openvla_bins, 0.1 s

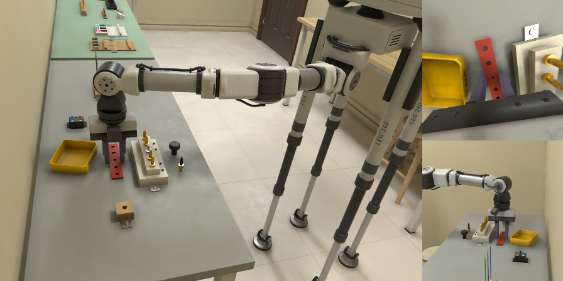R -253 45 942, -10 83 54, 95 -9 31, 27. Camera 590, 11 -83 -54

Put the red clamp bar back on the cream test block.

130 118 121 128 128 128 1
